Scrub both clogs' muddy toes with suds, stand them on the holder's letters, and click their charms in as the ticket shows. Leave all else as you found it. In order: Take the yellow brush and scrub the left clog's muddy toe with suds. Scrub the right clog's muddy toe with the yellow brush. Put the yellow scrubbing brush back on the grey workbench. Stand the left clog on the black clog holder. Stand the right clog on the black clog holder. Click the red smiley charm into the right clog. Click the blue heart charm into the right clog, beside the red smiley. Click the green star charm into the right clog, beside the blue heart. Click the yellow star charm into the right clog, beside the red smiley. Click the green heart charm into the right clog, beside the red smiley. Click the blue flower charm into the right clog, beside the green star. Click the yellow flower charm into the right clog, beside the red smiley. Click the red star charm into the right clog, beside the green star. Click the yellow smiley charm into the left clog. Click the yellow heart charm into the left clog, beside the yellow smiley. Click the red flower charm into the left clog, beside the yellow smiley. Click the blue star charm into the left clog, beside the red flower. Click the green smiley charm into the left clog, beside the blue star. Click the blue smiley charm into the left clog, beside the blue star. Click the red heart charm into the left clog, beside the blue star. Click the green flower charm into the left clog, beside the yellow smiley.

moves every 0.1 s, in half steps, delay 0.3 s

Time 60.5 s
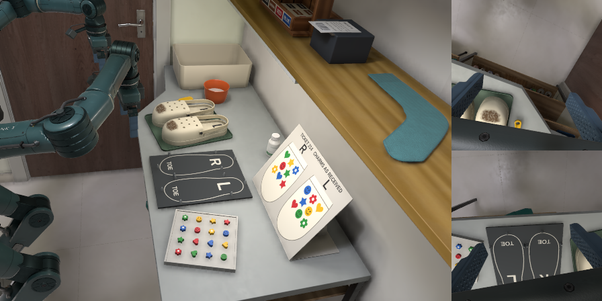C537 R446660482500600500459500591110e434615409 L405660565500600499459501591110e334616588

hold
R500496500 L500496500
R500490500e500490500 L500490500e500490500
R500478500e500478500 L500478500e500478500
R500468500e500468500 L500468500e500466500
R500460500e500460500 L500460500e500460500
R498452501e500456500 L502452499e502456499
R500450500e498454501 L500450500e502456499
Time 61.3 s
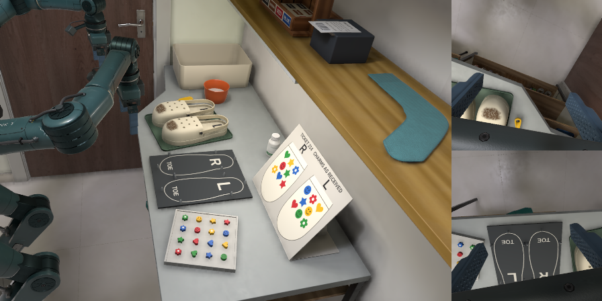C537 R446657482500600500459500591110e434613409 L405657565500600499459501591110e334614588

R500456500e500458500 L500456500e500460500
R500458500e500458500 L500458500e500458500
R500458500e500458500 L500458500e500458500
R500460500e500460500 L500460500e500460500
R500460500e500460500 L500462500e500460500
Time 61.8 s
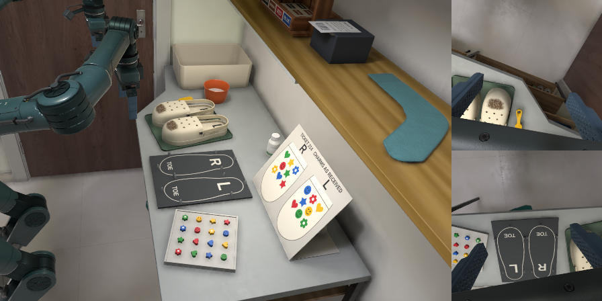C537 R446644482500600500459500591110e434601409 L405644565501600499459501591110e334602588

R500462500e500460500 L500462500e500460500
R500460500e500460500 L500460500e500460500
R500462500e500460500 L500462500e500460500
R500460500e500460500 L500460500e500460500
R500462500e500462500 L500462500e500462500
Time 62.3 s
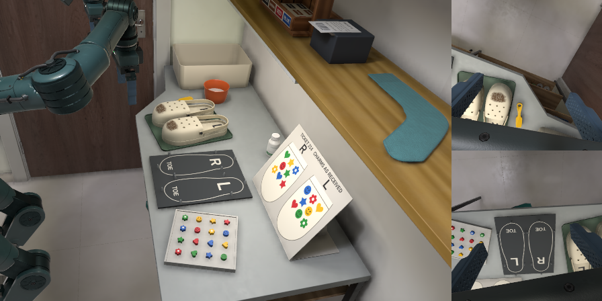C537 R446634482500600500459500591110e434590409 L405634565500600499459501591110e334591588

R500462500e500462500 L500460500e500462500
R500462500e500462500 L500462500e500462500
R500462500e500462500 L500462500e500462500
R500462500e500462500 L500462500e500462500
R500462500e500462500 L500462500e500462500
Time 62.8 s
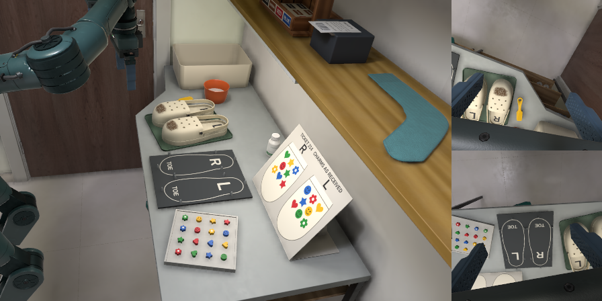C537 R446622482500600500459500591110e434579409 L405622565500600499459501591110e334580588

R500464500e500462500 L500464500e500462500
R500464500e500464500 L500464500e500464500
R500468500e500466500 L500468500e498466501
R500476500e502470499 L500476500e498468501
R500488500e502482499 L500488500e498480501
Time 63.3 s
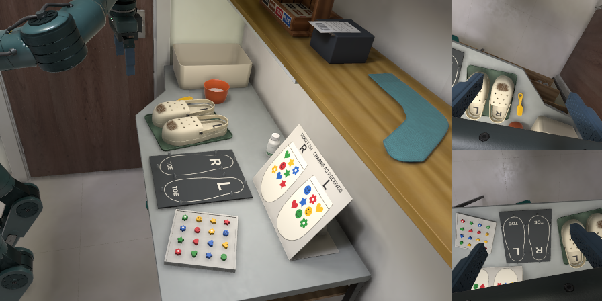C537 R446612482500600500459500591110e434568409 L405612565500600499459501591110e334569588

hold
hold
hold
hold
hold
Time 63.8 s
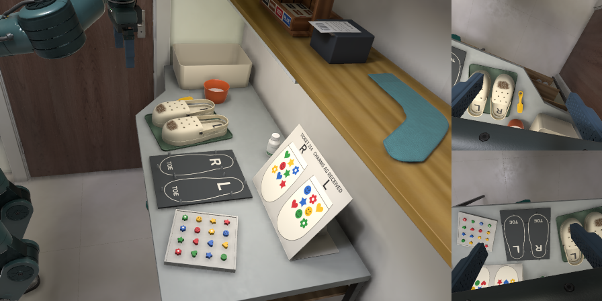C537 R446608482500600500459500591110e434562409 L405608565500600499459501591110e334563588

R492510499500496500500 L493512504502498499460
R479524497500492500500 L482530510503494495460
R461546494500486500500 L466556522505490490460
R445566492500478500500 L452576530505486488460
R436582490500474500500 L443592535508482485464
R430588489500472500500 L442598537510480484500
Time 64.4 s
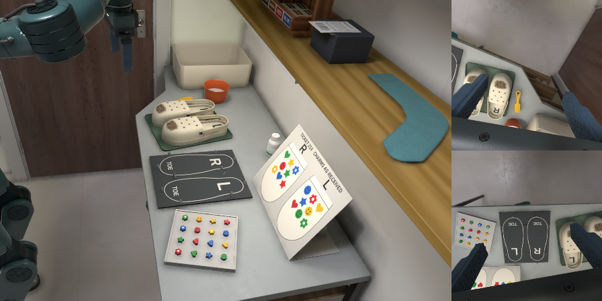C537 R443611482500600500455500590110e434564408 L403612567503600501456500590093e331565589

R424590489500470500500 L440600538510480484500
R424588489500470500500e504532502 L439598539511482485500
R426590487500470500500 L436600539511482485500
R427590489500470500500 L438598538513480484500
R426592490498470501500 L439600539514480485500
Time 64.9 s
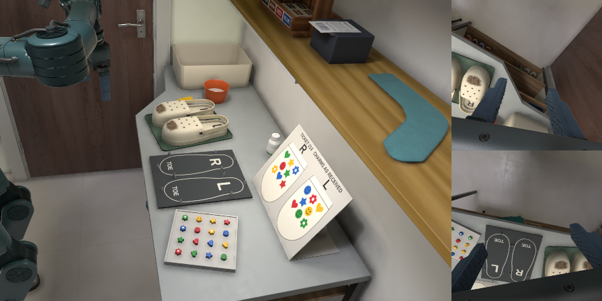C537 R424634479500600500434500575110e436574405 L387638577516598511441500581052e309577593

R427588492498472501500 L439598539512482487500
R431582491501474502500 L437598541514482488500
R440572491501476502500 L437596541515480487500
R457552492500482500500 L440592538515482487500
R473532497500490500500 L448582534514484488500
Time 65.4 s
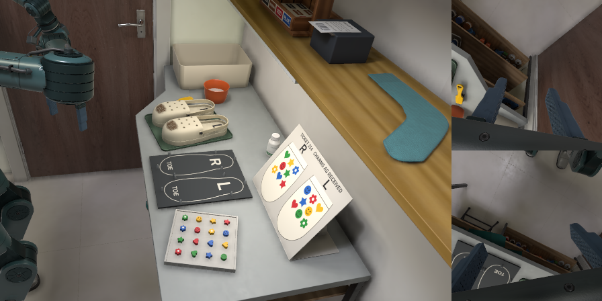C537 R404659476500600500416500554110e436586410 L370666587526593526428501569052e290585590

R487514498500496500500 L463558527510488494500
L477534517507492496500
R502500499 L490516506
hold
L501500502
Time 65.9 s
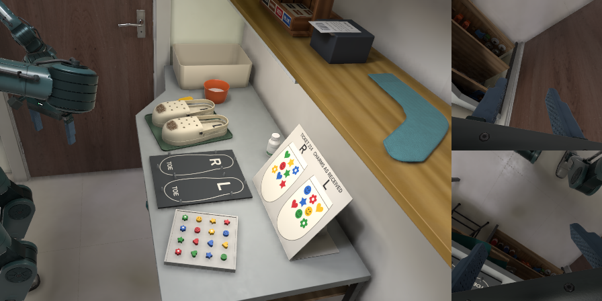C537 R395669474500600500410500543110e436594415 L356687596529587541418500558052e288588590

hold
hold
B505502495
B515505487
B526509478
B537513470
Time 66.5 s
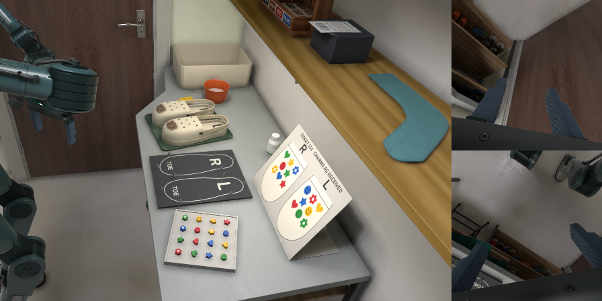C537 R395669474500600500410500544110e436594414 L356689596529586542418500557052e289588590

B545516463
B551517457
B557518452
B560520449
B563521447
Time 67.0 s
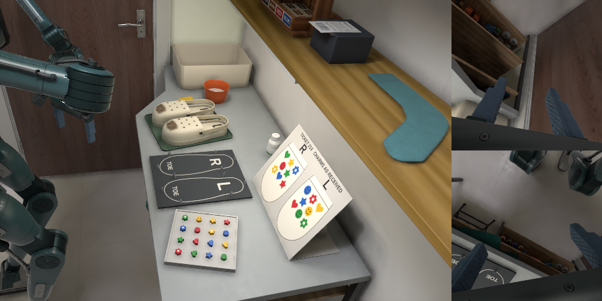C537 R411669479500600500415500553110e443594416 L385689605533586538425500566052e313588604

B562520448
B559519450
R499500498 L499498498 B554517454
B548516459
B541514465
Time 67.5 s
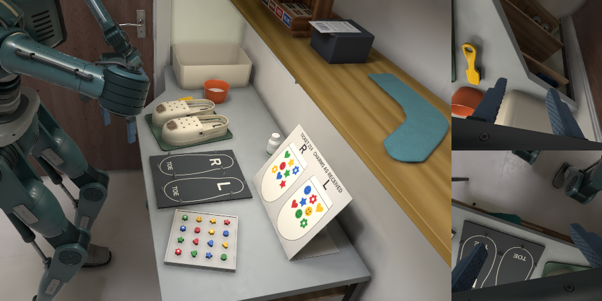C537 R441669484500600500427500569110e460594415 L440689613540586531439500579052e368588625

B532511472
B522507481
B512504490
hold
hold
